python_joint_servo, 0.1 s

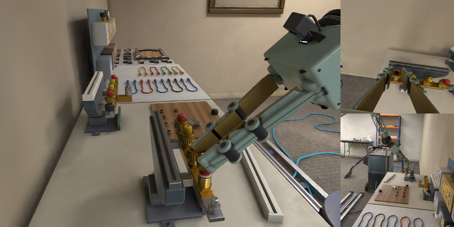R joints -25 52 101 47 -26 -26, 998 340 176, 74 0 -67, 0 -100 0, 30. Torso joints 191. Base. Camera 1117 659 379, -15 -91 -39, -99 16 1
arm.servo_j([-0.442, 0.912, 1.761, 0.816, -0.449, -0.459])
arm.gripper.move(0.030)
torso.move(0.191)
base.move(0.000, 0.000, 0.000)

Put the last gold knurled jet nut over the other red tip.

arm.servo_j([-0.442, 0.928, 1.760, 0.790, -0.460, -0.430])
arm.gripper.move(0.022)
